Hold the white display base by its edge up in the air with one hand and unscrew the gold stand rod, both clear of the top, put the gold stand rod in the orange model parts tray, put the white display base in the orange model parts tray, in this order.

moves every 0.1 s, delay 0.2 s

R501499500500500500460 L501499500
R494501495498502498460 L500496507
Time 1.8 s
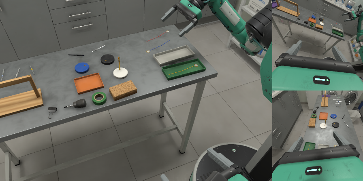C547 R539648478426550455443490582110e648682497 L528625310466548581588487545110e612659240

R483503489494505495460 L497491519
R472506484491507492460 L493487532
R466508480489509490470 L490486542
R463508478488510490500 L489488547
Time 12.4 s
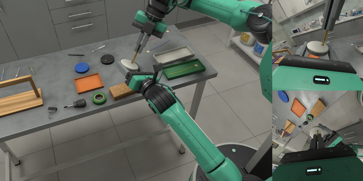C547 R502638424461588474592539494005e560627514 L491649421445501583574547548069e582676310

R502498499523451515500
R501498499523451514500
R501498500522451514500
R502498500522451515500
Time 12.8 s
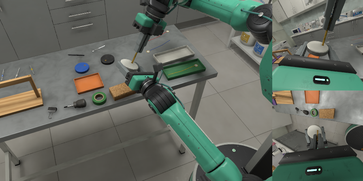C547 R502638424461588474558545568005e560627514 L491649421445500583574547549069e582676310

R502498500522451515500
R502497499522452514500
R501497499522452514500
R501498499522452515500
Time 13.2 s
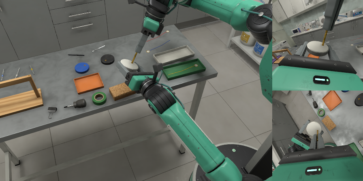C547 R502638424461588474486522596005e561625515 L491649421445500583574546549069e582676310

R502498500522451515500 L502499500
R502497500523451515500
R502497499523451515500
R501498499522451514500
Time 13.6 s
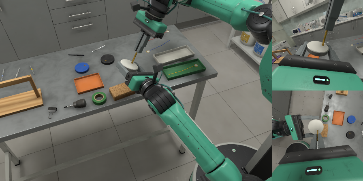C547 R502637424461588474423484562005e561624515 L491649421445500584574546549069e582676310

R501498499522451514500
R502497499522451514500
R502497499522451515500
R502498499522452515500
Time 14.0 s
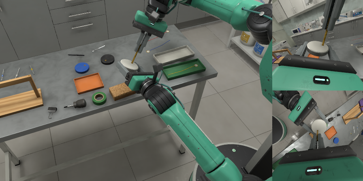C547 R502637424461588474411457486005e561624515 L491649421445500584574546549069e582676310

R502498499522452514500
R502497499522451514500
R502497499522451514500
R502497500522451515500
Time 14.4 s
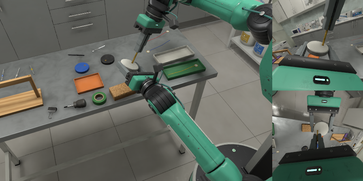C547 R502637424461588474467460415005e561624516 L491649421445500584574547549069e582676310

R502497500522451515500
R502497499522452515500
R502497499522452514500
R502498499521454513500
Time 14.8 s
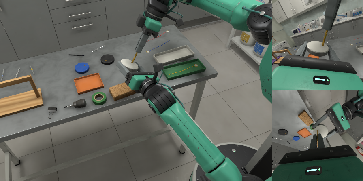C547 R502637424461588474533487406005e562623516 L491649421445500584574547549069e582676310

R502498500513471509500
hold
hold
hold
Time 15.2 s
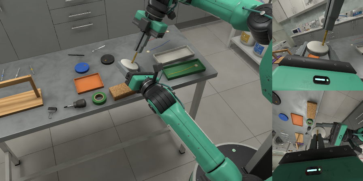C547 R502637424461588474576515436005e562623516 L491649421445500583574547549069e582676310

R502498500500500500512
hold
hold
hold
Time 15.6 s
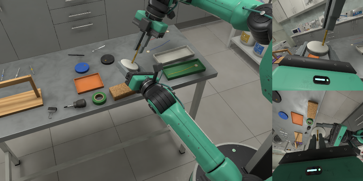C547 R502637424461588474576515437017e562623516 L491649421445500583574547549069e582676310

R502499499498504499500
R501499499491521494500
R501499499483538489500
R501499499478547487500
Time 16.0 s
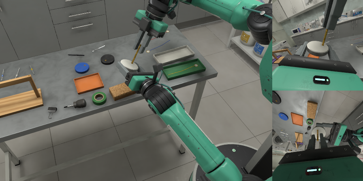C547 R502637424461588474567508426017e562623516 L491649421445500583574547549069e582676310

R502499499477549486500
R502498499478549486500
R502498499478548486500e499499499
R501499499478548486500
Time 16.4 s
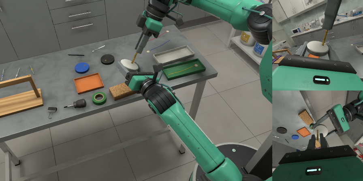C547 R502637424461588474499472404017e561624515 L491649421445500583574547549069e582676310

R502499500477549486500
R502499500478549487500
R502498499478549487500
R501498499477549486500
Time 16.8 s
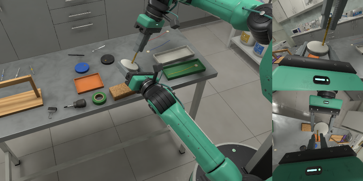C547 R502637424461588474426453452017e562623516 L491649421445500583574547549069e582676310

R501499499478548486500
R502499499478548486500
R502499499478549486500
R502499500478549486500
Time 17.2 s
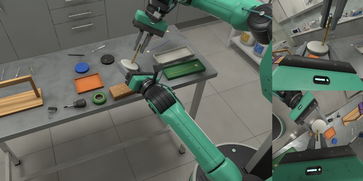C547 R502637424461588474408466520017e561624515 L491649421445500583574547549069e582676310

R501499500478549487500
R501498499478549487500
R502498499478549486500
R502499499478548486500
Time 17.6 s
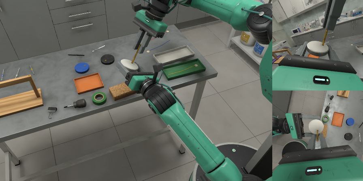C547 R502637424461588474446500584017e561625515 L491649421445500583574547549069e582676310

R502499499478549486500
R502499500478549487500
R501499500478548487500
R501499499478548486500
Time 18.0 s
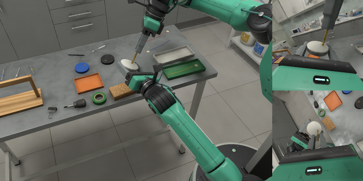C547 R502637424461588474519535592017e561626515 L491649421445500583574547549069e582676310

R501498499478549486500
R501499499478549486500e499500499
R502499499478549486500
R502498500478549486500
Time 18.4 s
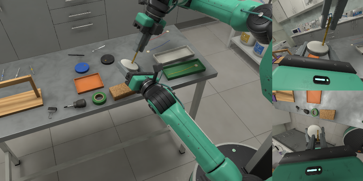C547 R502637424461588474579546539017e560627514 L491649421445500583574547549069e582676310

R502499500479545487500
R502499499487528492500
R502498499496510498500
hold
